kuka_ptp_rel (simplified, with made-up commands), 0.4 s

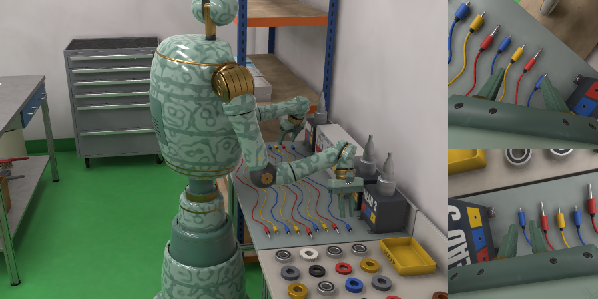R joints 14 9 6 95 36 -136 138, 398 -403 52, -7 -38 -92, -99 15 2, 22. L joints 34 -4 -5 67 26 -133 154, 494 266 52, -11 37 -92, 97 24 -2, 65. Torso joints 393. Base. Camera -472 -1634 908, 30 87 -39, 94 -33 0

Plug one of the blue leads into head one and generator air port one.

R: PTP_REL {A1 0.52, A2 -0.06, A3 0.07, A4 -1.10, A5 -0.38, A6 0.28, A7 0.56}
L: PTP_REL {A1 1.02, A2 -0.20, A3 0.71, A4 -1.94, A5 -0.70, A6 1.17, A7 0.17}
